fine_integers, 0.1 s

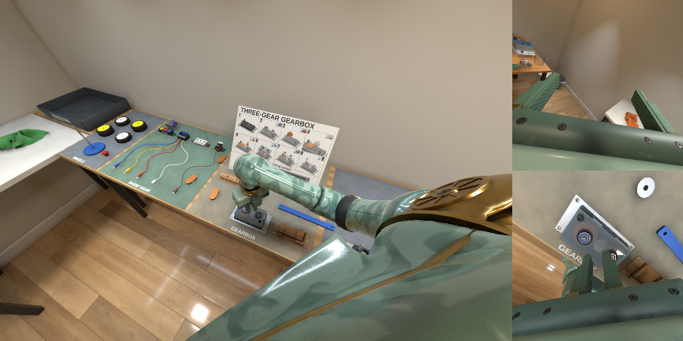R 378 -187 86, -1 1 -100, -4 -100 -1, 16. L 221 634 610, 32 95 -7, 91 -28 29, 110. Base. Head -31 48. Camera 105 -41 640, 57 -34 -75, -52 -85 0
37803,-18679,8626,-31285,650,143,1595,22148,63442,60980,-13834,-13455,-15969,11000,0,0,0,-5465,8459

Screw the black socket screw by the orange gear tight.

39880,-18389,8589,-31248,-1807,163,1595,22165,63443,60967,-13833,-13453,-15970,11000,12,3,0,-5442,8456
